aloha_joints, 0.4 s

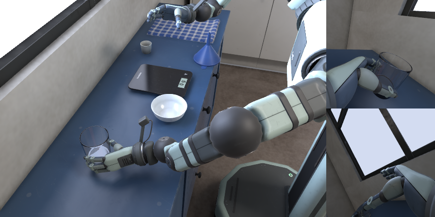R joints 122 34 22 108 -60 11 -3, 541 -39 1066, 1 100 -2, 96 0 29, 81, tips 13 -10 103, 18 89 104, 3 90 105, -11 90 102. L joints 106 50 21 99 -28 55 13, 623 352 838, 86 -38 -34, -41 -91 -2, 71, tips 14 3 105, 17 -82 105, 3 -80 105, -11 -76 102. Torso joints 647. Camera 292 802 1482, 22 -71 -68, -96 -29 -1
[1.845, 0.872, 0.370, 1.735, -0.480, 0.960, 0.228, 0.88, 0.014, 0.003, 0.105, 0.017, -0.082, 0.105, 0.003, -0.080, 0.105, -0.011, -0.076, 0.102, 2.134, 0.596, 0.379, 1.879, -1.040, 0.191, -0.055, 1.00, 0.013, -0.010, 0.103, 0.018, 0.089, 0.104, 0.003, 0.090, 0.105, -0.011, 0.090, 0.102, 0.647]

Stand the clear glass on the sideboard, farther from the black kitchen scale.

[1.860, 0.897, 0.363, 1.761, -0.504, 0.958, 0.192, 1.00, 0.013, 0.018, 0.099, 0.017, -0.095, 0.101, 0.003, -0.096, 0.102, -0.010, -0.095, 0.099, 2.135, 0.597, 0.379, 1.880, -1.040, 0.191, -0.056, 1.00, 0.013, -0.010, 0.103, 0.018, 0.089, 0.104, 0.003, 0.090, 0.105, -0.011, 0.090, 0.102, 0.647]
